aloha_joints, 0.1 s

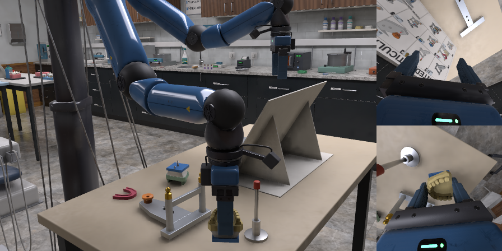R joints 49 27 65 0 -92 133, 419 -611 81, 0 -1 -100, -4 -100 1, 58. L joints -25 49 66 0 -115 25, 625 -40 301, 0 0 -100, 0 100 0, 94. Torso joints 830. Base. Camera 395 -1234 439, -7 97 -25, 100 6 -4
[-0.438, 0.853, 1.154, 0.000, -2.008, 0.437, 1.00, 0.861, 0.477, 1.133, -0.003, -1.604, 2.325, 0.62, 0.830, 0.000, 0.000, 0.000]

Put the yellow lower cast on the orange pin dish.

[-0.438, 0.852, 1.155, 0.000, -2.008, 0.437, 1.00, 0.855, 0.452, 1.348, -0.007, -1.801, 2.032, 0.51, 0.831, 0.000, 0.000, 0.000]
